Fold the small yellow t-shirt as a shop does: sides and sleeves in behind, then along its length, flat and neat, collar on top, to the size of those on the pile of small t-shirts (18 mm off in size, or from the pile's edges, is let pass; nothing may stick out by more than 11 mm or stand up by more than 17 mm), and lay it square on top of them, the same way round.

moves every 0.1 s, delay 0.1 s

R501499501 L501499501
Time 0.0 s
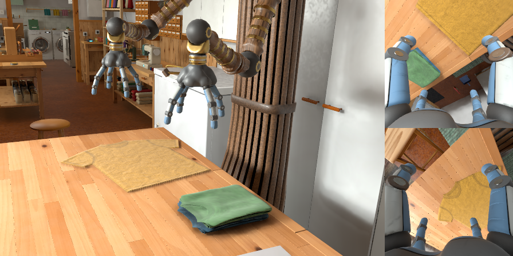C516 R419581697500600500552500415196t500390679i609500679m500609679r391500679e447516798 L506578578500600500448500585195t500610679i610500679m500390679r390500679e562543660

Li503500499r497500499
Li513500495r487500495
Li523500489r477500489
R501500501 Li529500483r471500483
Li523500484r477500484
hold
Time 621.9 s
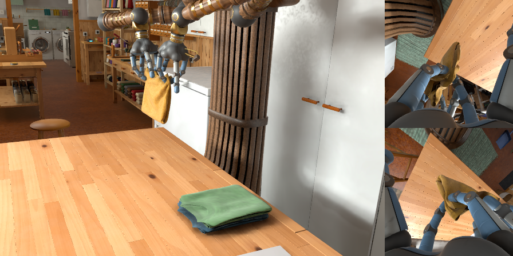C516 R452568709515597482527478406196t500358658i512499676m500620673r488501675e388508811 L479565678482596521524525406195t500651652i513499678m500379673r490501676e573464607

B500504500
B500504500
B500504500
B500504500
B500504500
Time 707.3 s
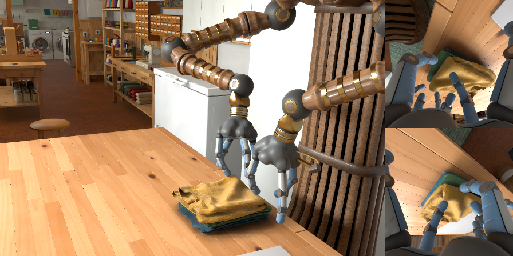C516 R537616547493594466524468408196t500358658i550500679m500620674r485500679e485530655 L555617514479596519513522403195t500641658i550500679m500379673r485500679e645499448

Rr501500500 L501500501
hold
R500500501
R500501501
L500501501
R501503502 L500503501
R501505502 L500505502500499500500
R500506501 L501505502
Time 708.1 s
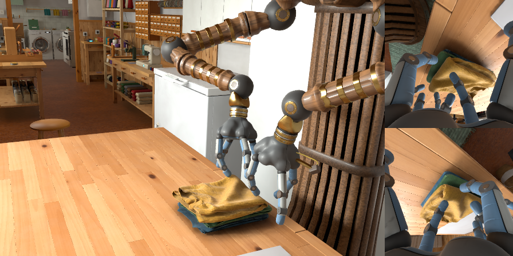C516 R537618547493594466524468408196t500358658i550500679m500620674r485500679e486530655 L555618514479596519513522403195t500641658i550500679m500379673r485500679e644500448

R500506501 L501505501
R501506501 L500506501
R501506501 L500506502
R501506501 L500506502
R501505502 L500506501500500500500
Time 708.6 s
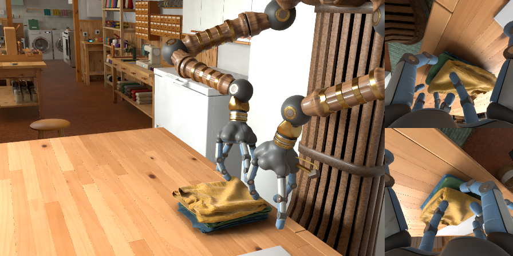C516 R537621547493594466524468408196t500358658i550500679m500620674r485500679e486533656 L555621514479596519514522403195t500641658i550500679m500379673r485500679e644503448

R500505502 L500505501
R500505501 L501504501
R500504501 L501503501
L500502501
R501501502
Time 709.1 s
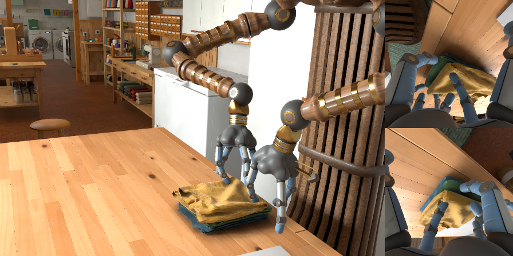C516 R537624547493594466524468408196t500358658i550500679m500620674r485500679e487534656 L555624514479596519514522403195t500641658i550500679m500379673r485500679e644505448

hold
L501500501
R500500501
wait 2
R500501501 L501501502
R501502501
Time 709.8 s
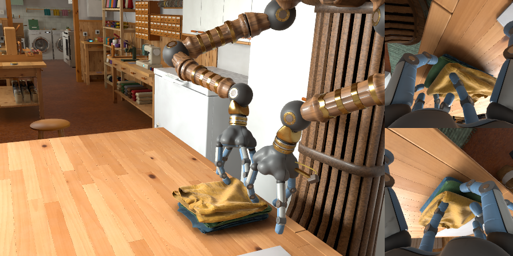C516 R537624547492594466524468408196t500358658i550500679m500620674r485500679e487534656 L555624514479596519514522403195t500641658i550500679m500379673r485500679e644505449

R501502501
L500500501
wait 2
Li492500500
Li494500502
Li494500501
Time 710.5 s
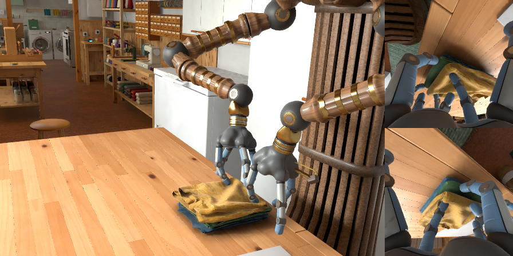C516 R537624547492594466524468408196t500358658i550500679m500620674r486500679e487534656 L555624514479596519514522403195t500641658i545500680m500379673r485500679e644505449

Li494500501
Li494500501
Li494500501
Li494500501
Li494500501
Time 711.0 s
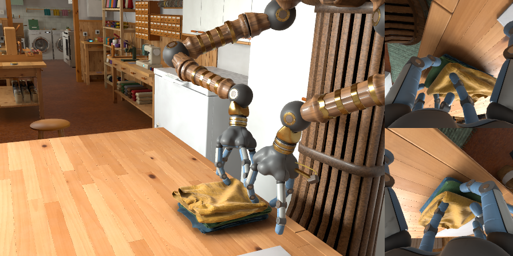C516 R537625547492594466524468408196t500358658i550500679m500620674r485500679e487535656 L555624514479596519514522403195t500641658i539500682m500379673r485500679e644505449

Li494501501
Li494501501
Li494500500
Li494500500
Li494499500
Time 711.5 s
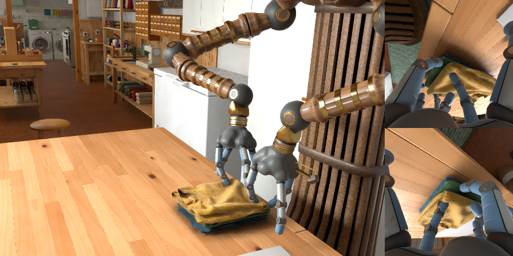C516 R538625547492594466524468408196t500358658i550500679m500620674r485500679e487535656 L555624514479596519514522403195t500641658i534501685m500379673r485500679e644505449

Ri497500500 Li494498500
Ri494500502 Li494498500
Li492498499
Ri494500501
Ri494500501
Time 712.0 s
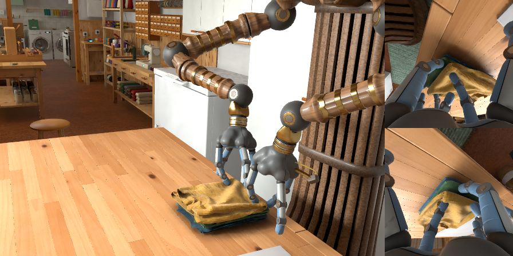C516 R538625547492594466524468408196t500358658i544500681m500620674r485500679e487535656 L555624514479596519514522403195t500641658i530499685m500379673r485500679e644505449

Ri494500501
Ri494500501
Ri494500501 Li496499499
Ri494500501 Li495499499
Ri494500501 Li495499499
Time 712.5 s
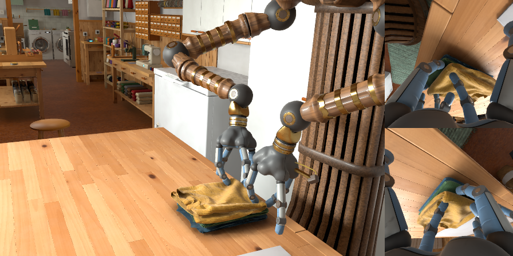C516 R537625547492594466524468408196t500358658i535500683m500620674r485500679e487535656 L555624514479596519514522403195t500641658i527499685m500379673r485500679e644505449

Ri494500500 Li494499499
Ri494500500 Li494498498
Ri494500500
Ri493500500 Li495499498
Ri493500499
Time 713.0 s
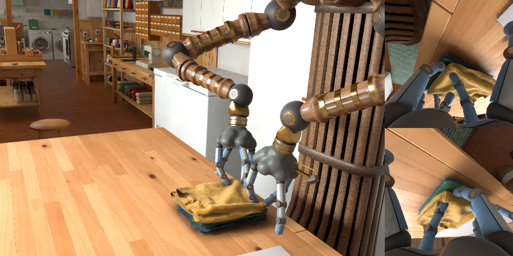C516 R538624547493594466524468408196t500358658i528500684m500620674r485500679e487534656 L555624514479596519514522403195t500641658i521497683m500379673r485500679e644505449

Ri493500499 Li498500500
Ri491500498
Ri490500497
Ri489500495
Ri488500495 Li498499499
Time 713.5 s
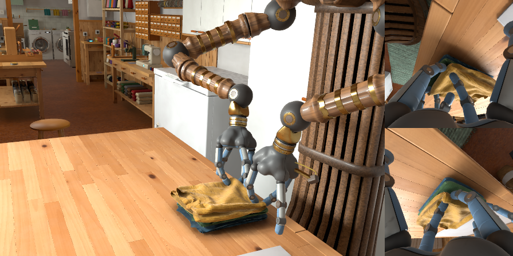C516 R538625547493594466524468408196t500358658i517500681m500620674r485500679e487534656 L555624514479596519514522403195t500641658i519497683m500379673r485500679e644505449

Ri489500495 Li497499499
Li496499499
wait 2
Ri494499497
hold
Li498500499
hold
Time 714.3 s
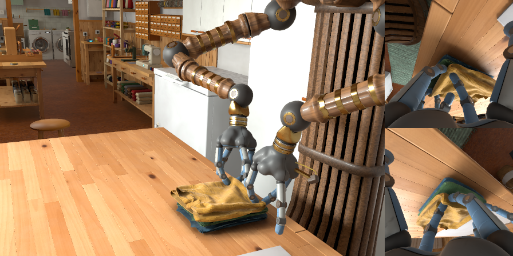C516 R538624547492594466524468408196t500358658i511501679m500620674r483500680e487534656 L555624514479596519514522403195t500641658i515495682m500379673r485500679e644505449

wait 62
Li498500500
hold
hold
Li498500499
hold
hold
L501501501
hold
L500502501
hold
Li498500499
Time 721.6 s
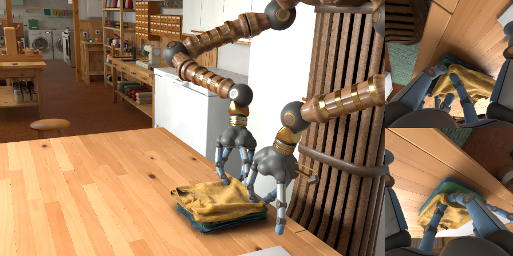C516 R538624547492594466524468408196t500358658i511501679m500620674r483500680e487534656 L555625514479596519514522403195t500641658i514494682m500379673r484500679e644505449

L501500502i497500499
R502500502 L502500502i496499499
R503500502 L503501501
R503501502 L503501502
R503501502e500498498 L504501502
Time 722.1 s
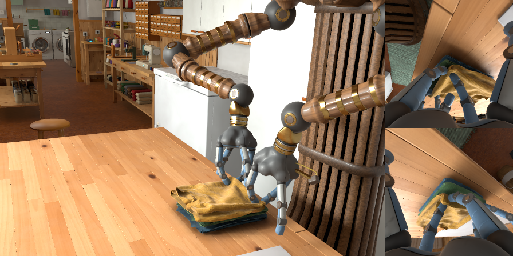C516 R538624547492594466524468408196t500358658i511500679m500620674r482501680e487535656 L555625514478596519514522403195t500641658i511493682m500379673r483500680e645505449

R504500502 L504501502
R505500502 L505501502
R505500502 L505501502
R505500502 L505501502
L504501502
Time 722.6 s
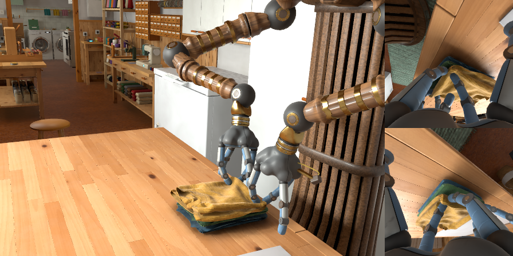C516 R540624548492594466524468408196t500358658i510500678m500620674r481501681e487535655 L557625514478596519514522403195t500641658i511493681m500379673r482500680e646505448

R503500501
L502501501
hold
hold
hold
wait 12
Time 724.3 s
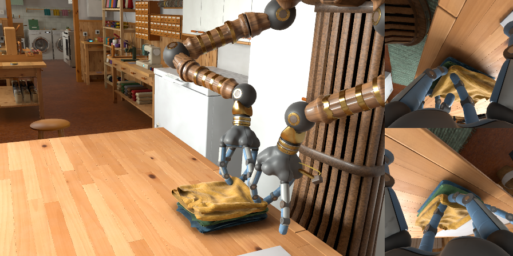C516 R540624548492594466524468408196t500358658i510500678m500620674r481501681e488535655 L558625514478596519514522403195t500641658i511493681m500379673r482500680e647506448

hold
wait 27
R501500501499500500500 L501500501
R502500502499500501500 L502500501499499501500
R502499502499500502500 L502499501499499502500
R503499502498500503500 L503499502498500503500
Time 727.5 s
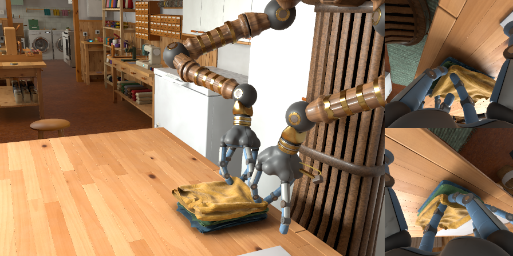C516 R541624548491593465525468409196t500358658i510500678m500620674r481501681e488535655 L558624514477596518514521403195t500641658i511493681m500379673r482499680e648506448

R503499502498500504500 L503499502498500504500
R503499503498500504500 L503499502498500504500
R504500503498500504500 L503498503498500504500
R503500503497500505500 L502499503498500505500
R503499502497500505500 L503499502497500505500
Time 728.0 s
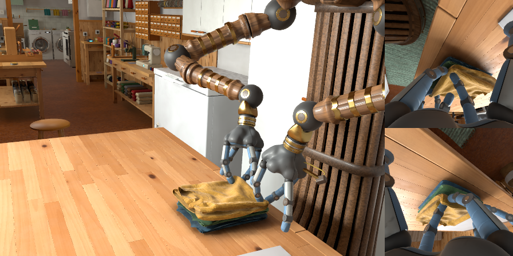C516 R542624549483590461527466410196t500358658i510500678m500620674r481500681e489538655 L559624515469594514512519403195t500641658i511493681m500379673r483500680e655510449

R504499503498500504500 L504499503497500504500
R504500503498501504500 L503500503498500504500
R504500503498501504500 L503500503498500504500
R504500503498500504500 L504499503498500504500
R504500503498500504500e501502495 L504499503498500504500
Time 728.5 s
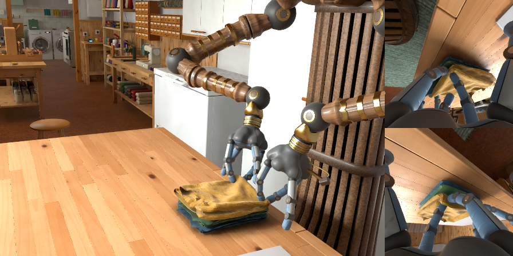C516 R544624549476587457530465411196t500358658i509500678m500620674r481500681e490541653 L561623516462592510511515402195t500641658i510493681m500379673r484500679e662515450

R504500503498500505500 L504499503498500505500
R505499503497500505500 L504499503497500505500
R505500504497500504500 L504500503497500504500
R505500504498500504500 L504500504498500504500
R504500503498500504500 L504499504498500504500
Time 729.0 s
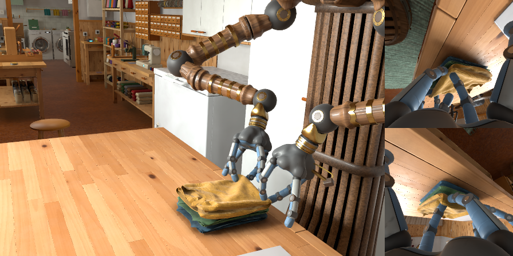C516 R546623550469583453533463413196t500358658i509500678m500620674r481500681e492544651 L562623517454589506509512401195t500641658i510493681m500379673r484500679e670521452

R504500503498500504500 L504499503498500504500
R503500503499500503500 L503500503499499503500
R502500502499500502500 L502500503499499502500
R502500502 L501500501499500501500
R501500502 L501500501
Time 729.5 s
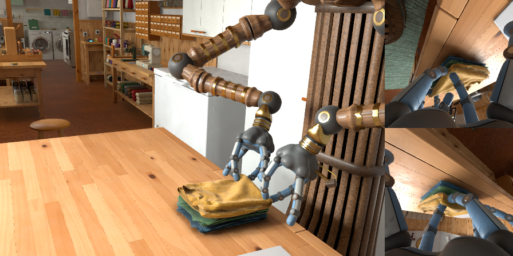C516 R547623551466581452534463414196t500358658i509500678m500620674r481500681e493545650 L563623517451587504509510401195t500641658i510493681m500379673r484500679e675525454

hold
hold
hold
R501500501499500501500 L501499502499500501500
R501500502499500502500
R501500502499500502500 L502500502499500502500
